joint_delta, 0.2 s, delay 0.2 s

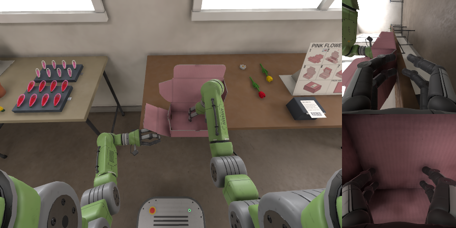R joints -4 3 41 68 47 -130 -39, 560 -166 779, 14 1 -99, 0 100 1, 101, tips 18 -59 147, 18 59 146, -18 58 147, -18 -58 147. L joints 19 -14 41 45 120 -118 -70, 455 66 761, 18 -98 -13, -1 13 -99, 23, tips 18 24 144, 18 -15 142, -18 -12 141, -18 15 142. Torso joints 629. Base. Head 0 55. Camera 102 1 1465, 57 0 -82, 0 -100 0

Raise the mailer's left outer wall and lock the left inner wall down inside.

R499504467520487517490485t500507501i500492502m500500500r500500500 L477505581503515430618533t500513503i500477505m500459504r500523505 T502 B500500500
